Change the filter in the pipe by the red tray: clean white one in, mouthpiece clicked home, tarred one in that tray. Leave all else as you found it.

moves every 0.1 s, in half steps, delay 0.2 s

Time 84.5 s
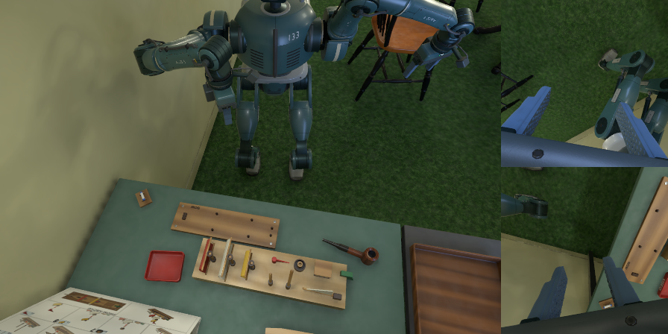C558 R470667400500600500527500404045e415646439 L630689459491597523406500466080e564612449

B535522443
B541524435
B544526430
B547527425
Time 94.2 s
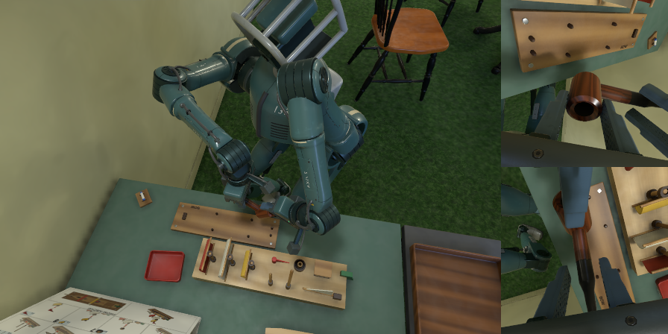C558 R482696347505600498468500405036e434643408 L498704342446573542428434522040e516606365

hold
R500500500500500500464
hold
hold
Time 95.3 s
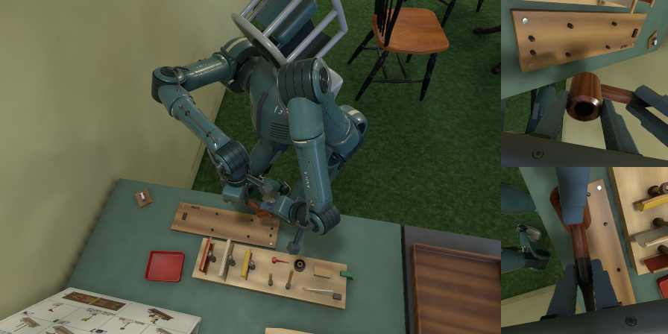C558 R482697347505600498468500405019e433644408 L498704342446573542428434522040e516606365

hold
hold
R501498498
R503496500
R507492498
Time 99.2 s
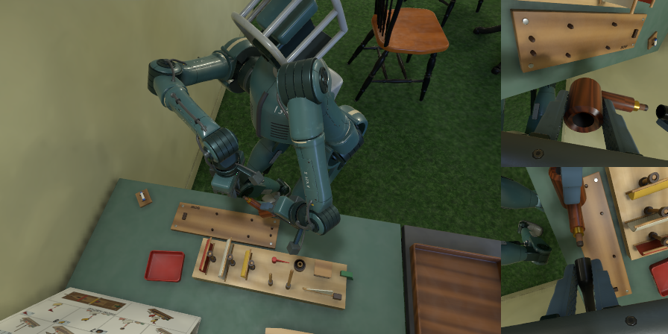C558 R476688349505600498468500405019e431640412 L498704342446573542428434522040e516606365

R442510491493530484500e454516534
R417520484489540478500e441526547
R400530477485542477500e437538552
R391540472484542479500e442544548
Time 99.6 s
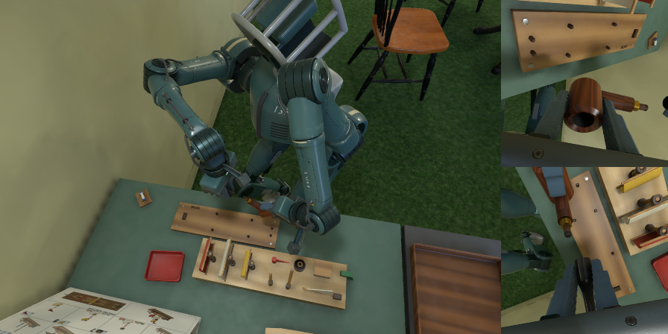C558 R470688348511599494456500410019e425642416 L498704342446573542428434522040e516606365

R389544471486538483500
R389548468484536484500
R390552467485534487500
R390554467483532489500
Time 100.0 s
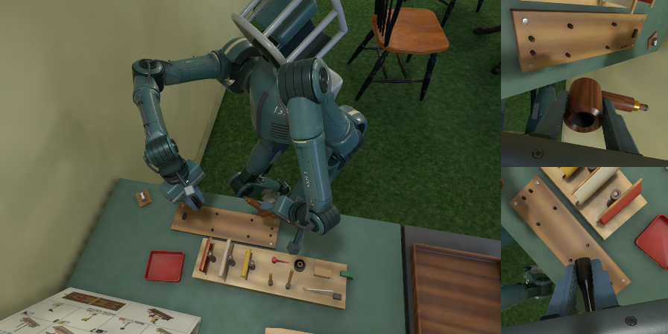C558 R447696342523595479431500428019e413652426 L498704342446573542428434522040e516606365

R392554468482532490500
R392556468482532490500e484548516
R393558466481532492500e491544505
R394562465481534492500
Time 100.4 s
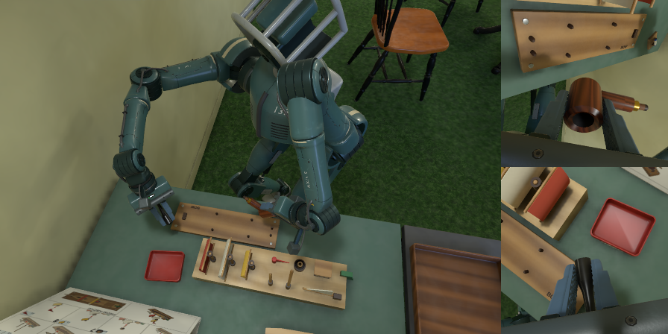C558 R422707335525589461415500447019e407663431 L498704342446573542428434522040e516606365

R396566466479536493500
R397568467475540495500
R409568469474542497500
R422566472473540498500
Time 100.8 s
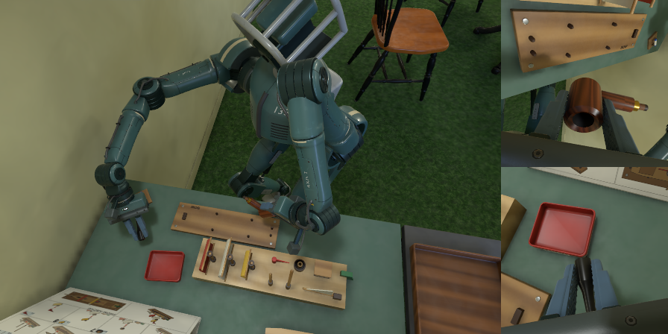C558 R399721327518581444405501470019e406675432 L498704342446573542428434522040e516606365

R447552480479532501500
R472534487487520500500
R488516493493510499500
Re501498498
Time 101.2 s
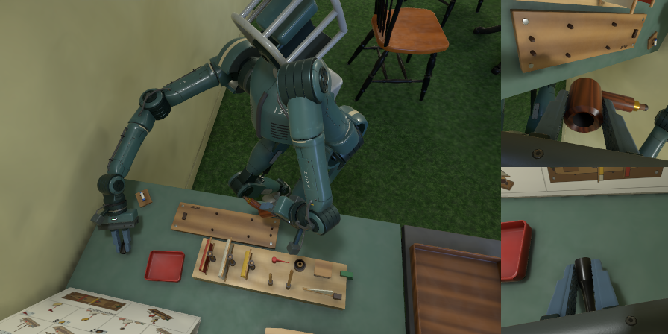C558 R382734322502569428400500498019e407686432 L498704342446573542428434522040e516606365

hold
R503498500
hold
R500502500
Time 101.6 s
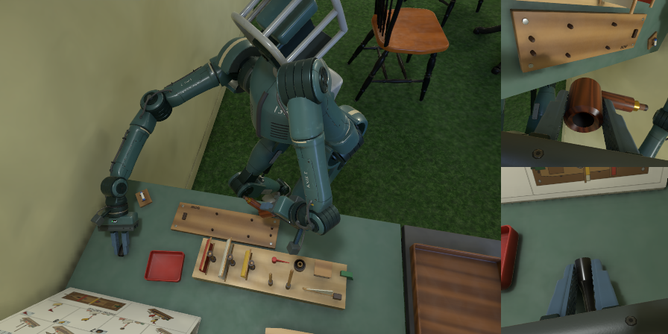C558 R380736321498567425400500502019e407687432 L498704342446573542428434522040e516606365

R500506500
R501510498
R500500500
hold
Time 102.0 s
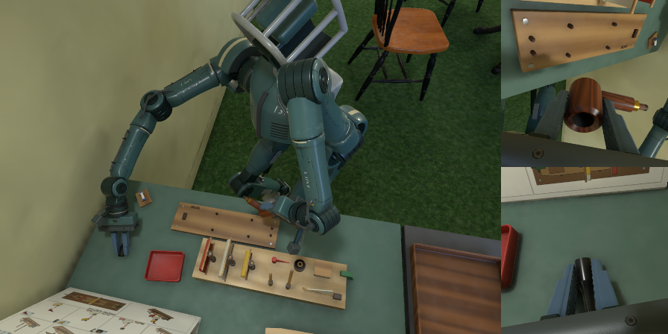C558 R380737321498567425400500502019e407688432 L498704342446573542428434522040e516606365

hold
hold
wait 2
R501500498500500500511
hold
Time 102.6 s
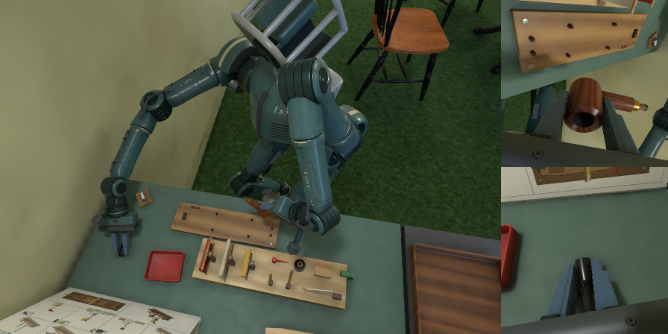C558 R380737321499567426400500502019e407688432 L498704342446573542428434522040e516606365

hold
hold
R502500501500500500504
R504492501500498500500
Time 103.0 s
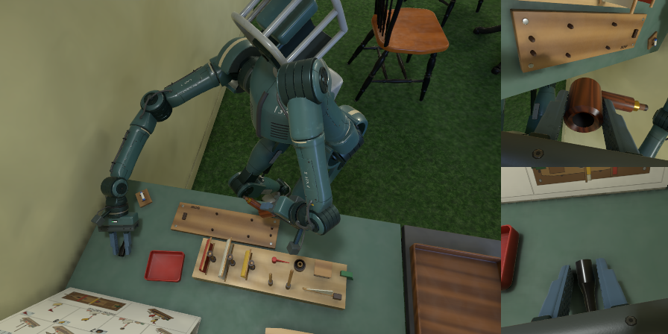C558 R380737321499567426400500502030e407688432 L498704342446573542428434522040e516606365

R506478502503496500500
R522454505510486500500
R544434510517476501500
R568424517522466502500
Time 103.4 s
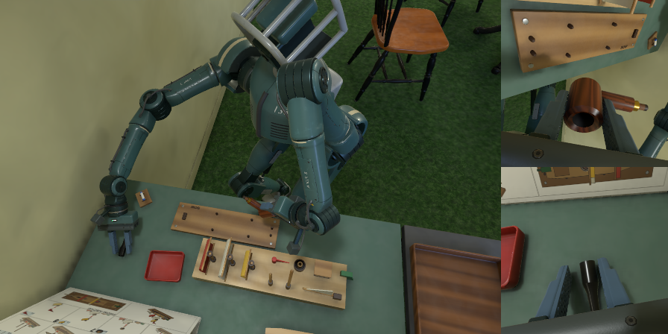C558 R382734322501568427400500499034e407686432 L498704342446573542428434522040e516606365

R586424521523462503500
R597428523522464505500e501438496
R602430524520466504500
R602434524519468505500
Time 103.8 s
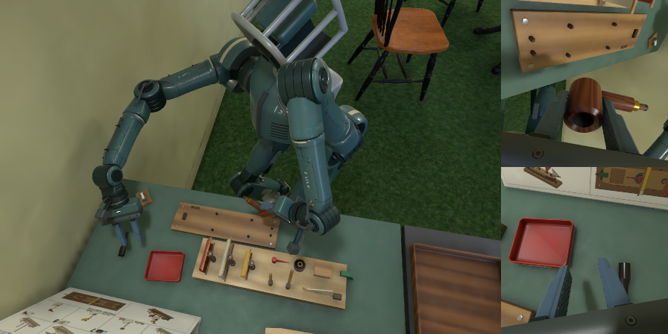C558 R397718325515579440403499475034e406676432 L498704342446573542428434522040e516606365

R605436524516470506500
R607440524515472507500
R607442524516472508500e521446481
R607446524516472508500e526446475
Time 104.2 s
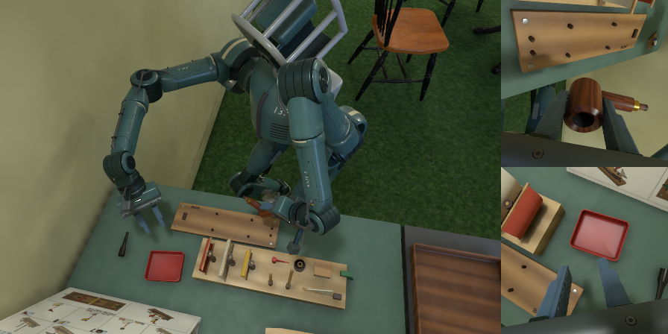C558 R420704331523586455412500453034e407664431 L498704342446573542428434522040e516607365

R607448524514472509500e529450474
R609450525514470509500
R609452525514470511500
R612458525514468514500
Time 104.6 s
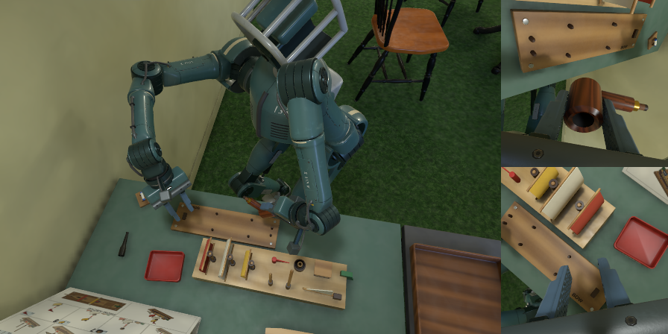C558 R444692336525592470423500436034e412653426 L498704342446573542428434522040e516606364

R612466525514466517500
R610478523513462519500
R604494521515458520496e571470452
R583518519512460520500
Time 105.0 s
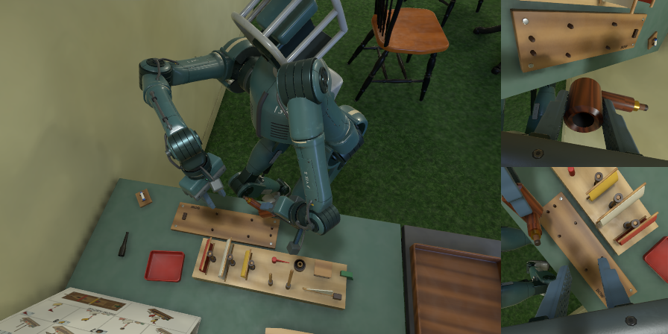C558 R468684342519597486442499419034e422644418 L498704342446573542428434522040e516606365

R555538514509466518496
R524544512507478511500
R501542508503490505500
R491530505
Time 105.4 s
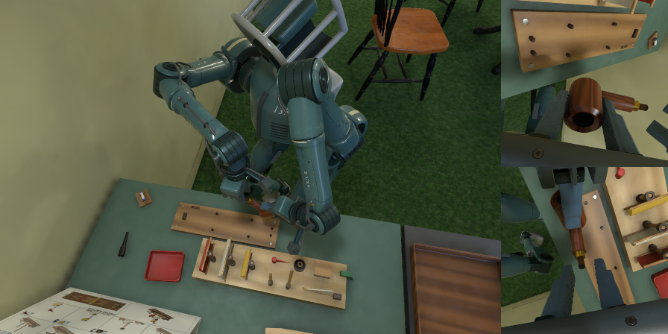C558 R484689346507600498466500406026e435641408 L498704342446573542428434522040e516606365

R492516504500500500496
hold
R497502500500500500496
hold
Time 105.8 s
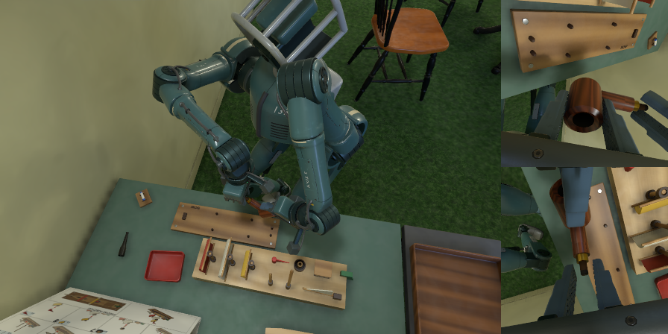C558 R483694347505600499468500405022e434643408 L498704342446573542428434522040e516606365

R500500500500500500496
hold
R500500500498500499496
hold
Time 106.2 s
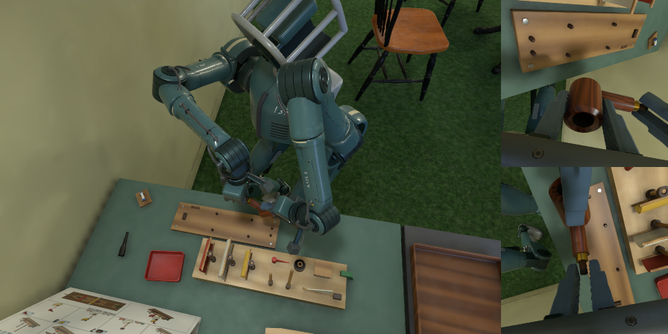C558 R482695347505600499468500405014e434643408 L498704342446573542428434522040e516606365

R500500500500500500497
hold
hold
hold
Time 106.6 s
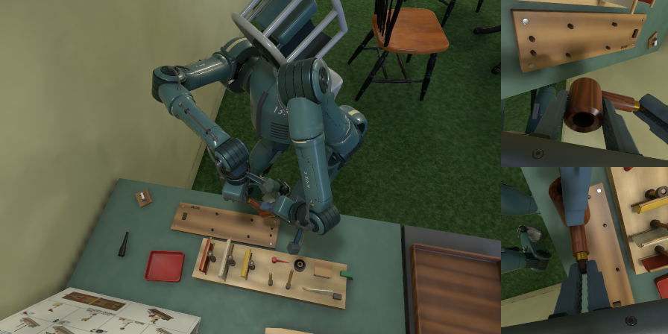C558 R482694347505600498468500405008e434643408 L498704342446573542428434522040e516606365

R497496500
R493492502
R485486506
R476480507
R464474506500506497500
R448470504498512493500
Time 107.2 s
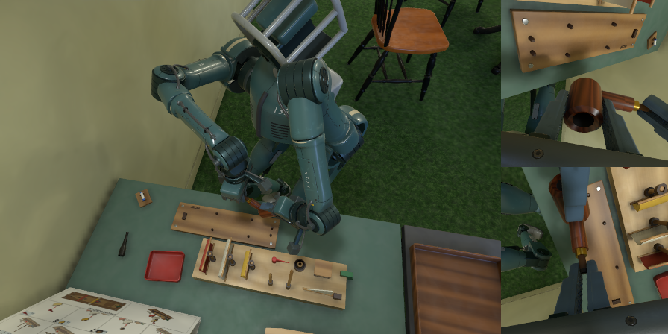C558 R481693347505600498468500405008e433643409 L498704342446573542428434522040e516606365

R424470495496524489500
R404478481494534485500e458506538
R396498463491538482500e462518528
R397520449490538484500e468532517
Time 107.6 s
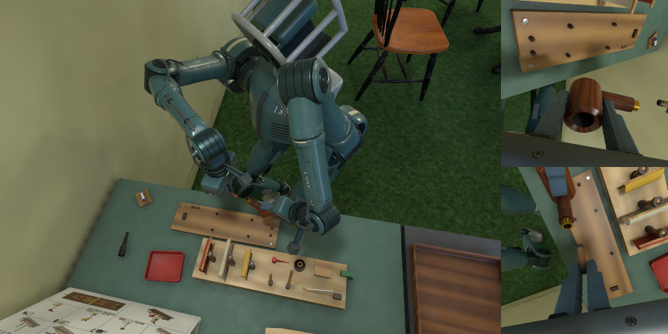C558 R469687348510599496460500409008e426642415 L498704342446573542428434522040e516606365

R402540443489538485500e475544502
R407554439489536488500e484546494
R414564437488534490500e490550490
R420572437486532491500e496552483
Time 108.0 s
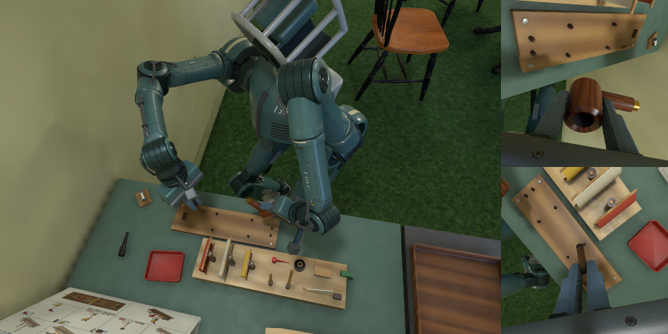C558 R447690338520597485435501424008e419649419 L498704342446573542428434522040e516606364

R427580437485532490500e497556485
R433586440484534492500
R442590445482536493500
R451588452482536493500
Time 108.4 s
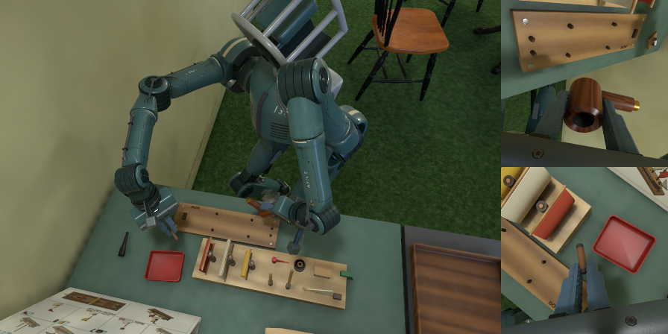C558 R429704324522593470419501442008e418660416 L498704342446573542428434522040e516606365

R467568465485528496500
R484544479490518497500
R495520491496510499500
R497506497
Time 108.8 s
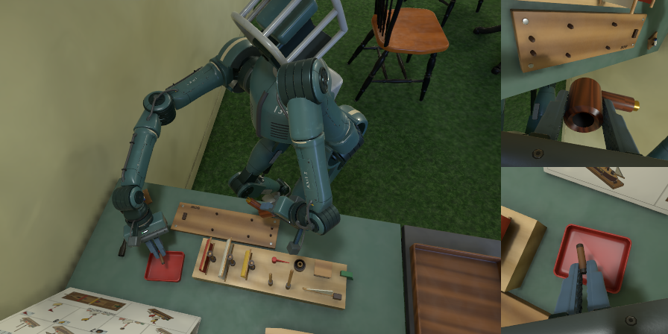C558 R418722314518588455407501464008e418672414 L498704342446573542428434522040e516606364

R501500498499500502500
hold
R500500500
R500502500
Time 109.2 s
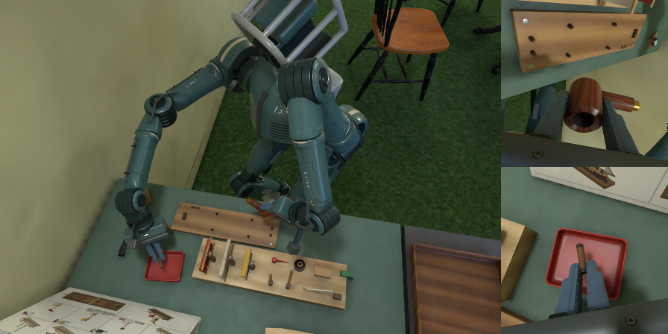C558 R417725313516587453405500468008e418674414 L498704342446573542428434522040e516606364

R500508500
R500516500
R500530500
R502540501
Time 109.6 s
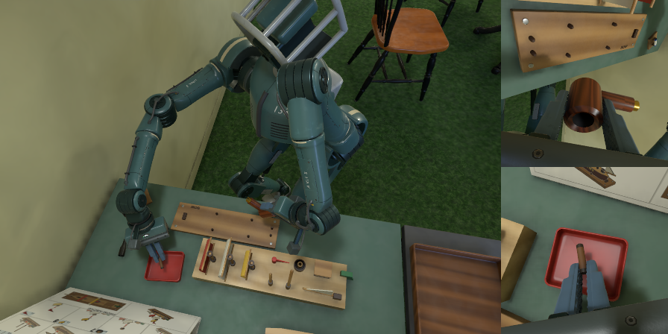C558 R417726313516586452405500468008e418674414 L498704342446573542428434522040e516606364

R502540501
R500532500
R498520499
R501512498500500500512
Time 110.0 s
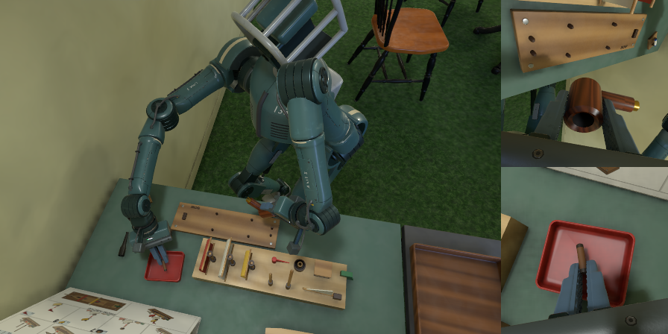C558 R417734313516586452405500468008e418678414 L498704342446573542428434522040e516606364

hold
hold
hold
hold
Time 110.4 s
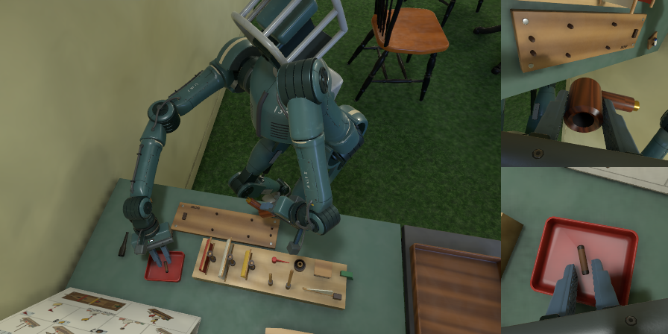C558 R417736313516586453405500468020e419680413 L498704342446573542428434522040e516606364

hold
R499486502e497484500
R496472505497500500520
R488454521495498503500
R476446545491494508500
R462454575485492511500
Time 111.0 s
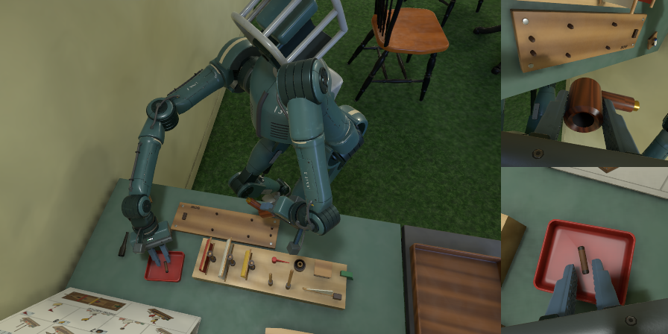C558 R417733313516586452405500468024e418678414 L498704342446573542428434522040e516606364

R453470598483492512500
R448482610484492510500e443490632
R446490613485490509500e459494632
R447498615485490509500
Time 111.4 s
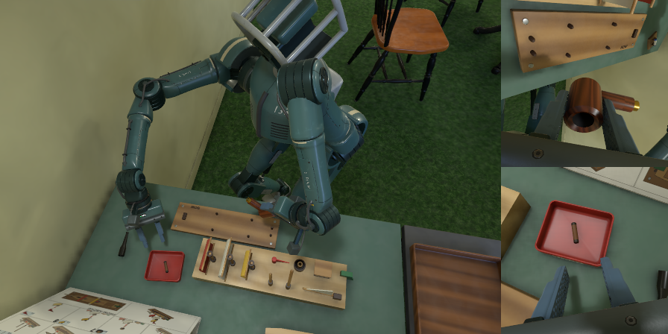C558 R409723328512582444407489464040e405672434 L498704342446573542428434522040e516606364

R447502615484490510500
R448508610483490512500
R453512598483488512500
R466514573487490510500
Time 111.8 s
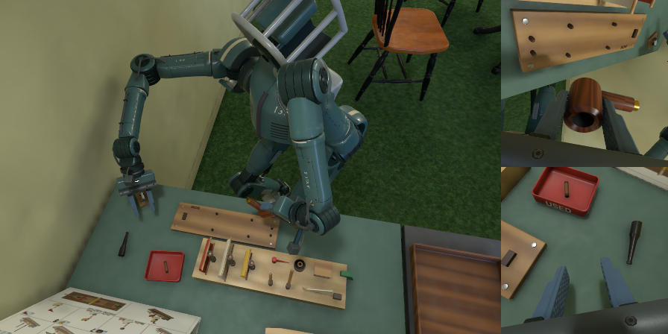C558 R397722353509576435411477460040e398673463 L498704342446573542428434522040e516606365

R479512545491492505500
R491506521495496503500
hold
hold
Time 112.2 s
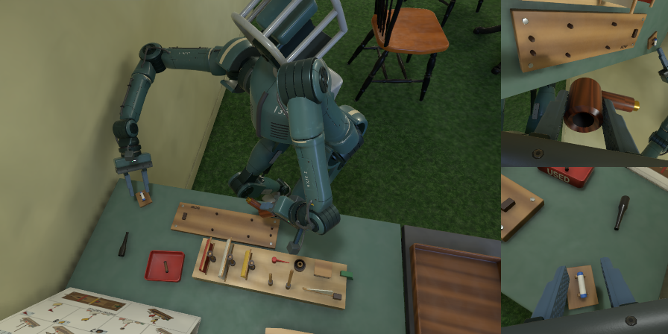C558 R390724369509569428416466457040e400678482 L498704342446573542428434522040e516606365

hold
R502512501501500498496
R502522504e500500500
R502534504500500500496
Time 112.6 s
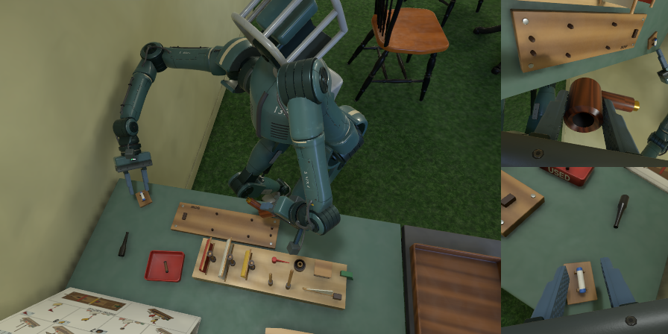C558 R389725370508568427417465457040e400678483 L498704342446573542428434522040e516606365

R499536502
R499532502500502500496
R497518500
R498508499500500500496
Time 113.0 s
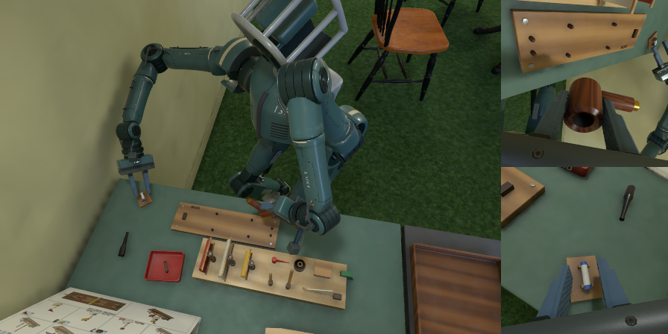C558 R389731370509569428417465457032e400680483 L498704342446573542428434522040e516606365

R498502499
R500500500500500500495
hold
R499500502500500500496
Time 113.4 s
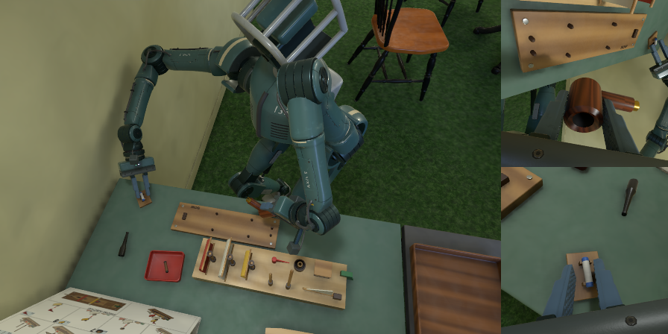C558 R389733370508568428417465458024e400681482 L498704342446573542428434522040e516606365

hold
R498500499500500500496
hold
R500500500500500500497
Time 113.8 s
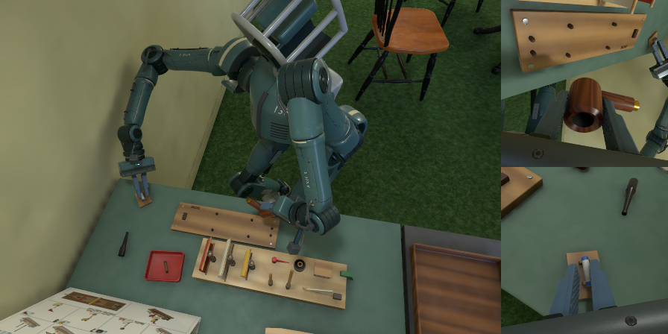C558 R389734370508568428417465457015e400681482 L498704342446573542428434522040e516606365

hold
hold
R500500500500500500497
hold
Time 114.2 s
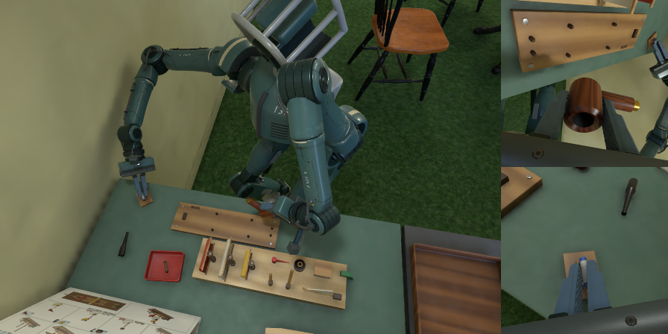C558 R389734370508568428416465458008e400681482 L498704342446573542428434522040e516606365

hold
R501490498
R504478495503498500500
R514456486510492500500
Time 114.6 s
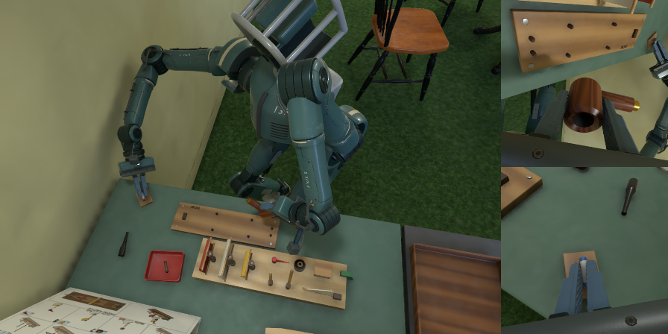C558 R389733370508568428416465458008e400681482 L498704342446573542428434522040e516606365

R530438476518486500500
R552428462526482503500
R569426453530478504500e493438414
R586430452527478504500
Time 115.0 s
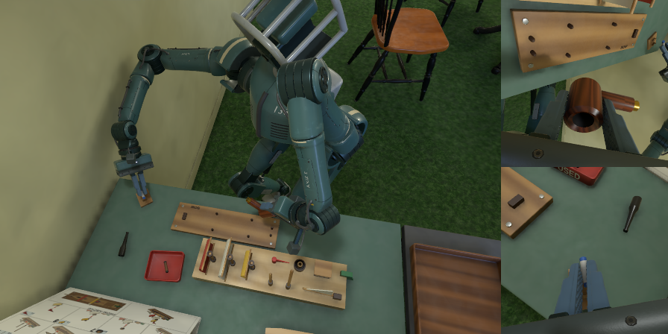C558 R394723367513575435420470448008e399677478 L498704342446573542428434522040e516606365

R595434454525480505500
R601440459523480506500
R605444464522482508500
R608450470519482508500e529444418
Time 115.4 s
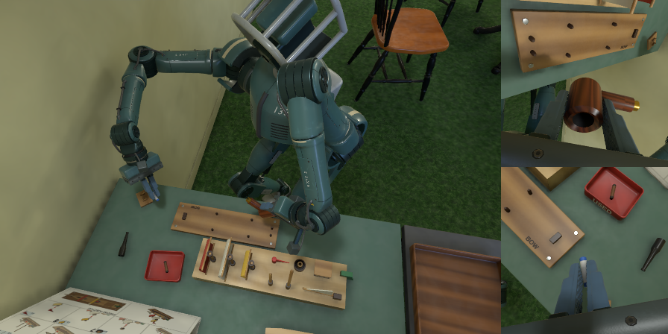C558 R413708356519587454431479431008e399664460 L498704342446573542428434522040e516606365

R611450475518482507500e536444418
R613454479519482508500e545448418
R618458483518480510500e553450420
R620460487517480511500e560454420
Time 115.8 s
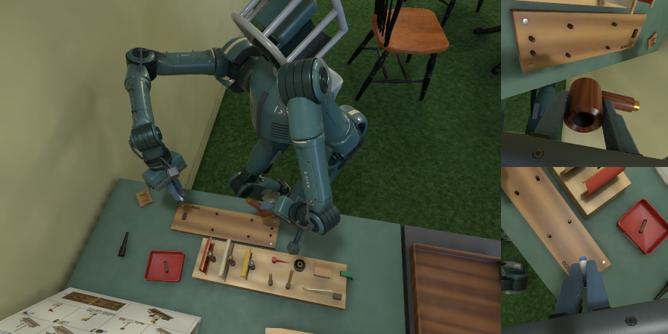C558 R437697351519594471442486420008e405653441 L498704342446573542428434522040e516606365

R619464491518478512500e570458421
R613474495520476514500
R606484497521476515500
R583498496515482513500
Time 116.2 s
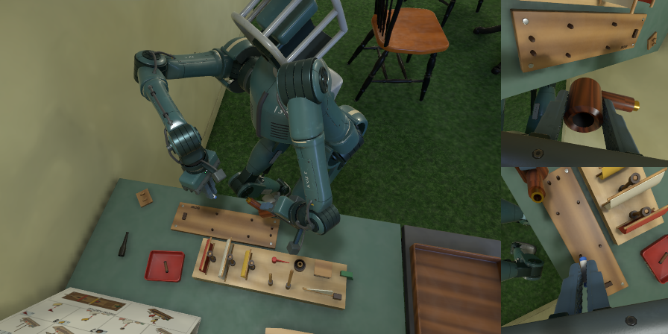C558 R463689348513598487457494410008e418642424 L498704342446573542428434522040e516606365

R561510496509488508500 L500500500
R534512494503494503500
R517510496
R505506497
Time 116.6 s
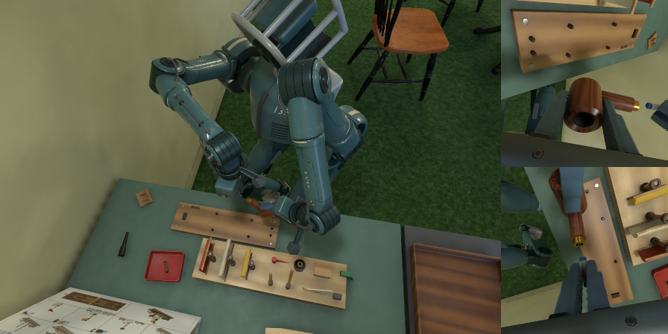C558 R480690348506600499468501405008e433639411 L498704342446573542428434522040e516606365

hold
R500500500
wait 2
R501500498500502500500
R504500498
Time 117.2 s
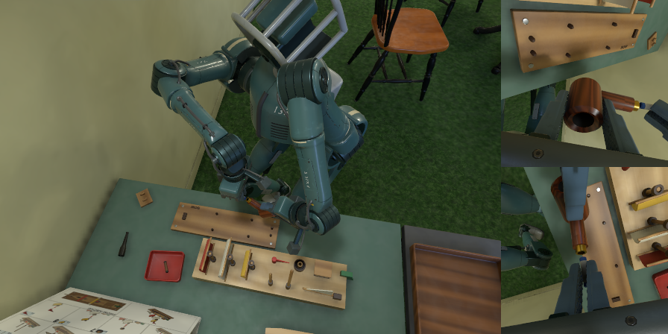C558 R481691347506600498468500405008e434640410 L498704342446573542428434522040e516606365

R507502498500502500500
R508504499499502502500
R508506496
R508508496
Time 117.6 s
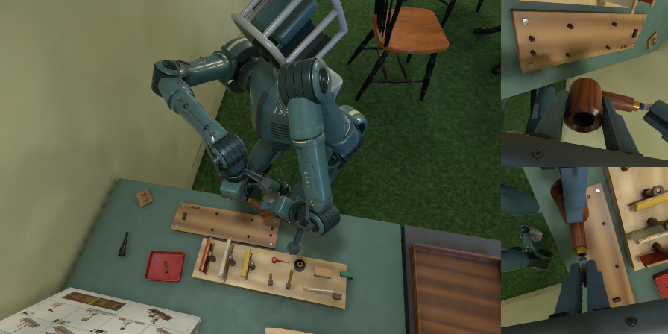C558 R482691347506600498467500406008e435640409 L498704342446573542428434522040e516606365

R507508498
R507506498
hold
R501502498
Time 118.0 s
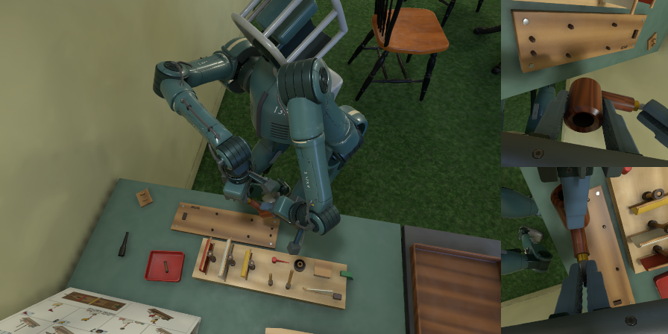C558 R484692346505600498467500406008e436640408 L498704342446573542428434522040e516606365

hold
hold
R500500500500500500513
hold
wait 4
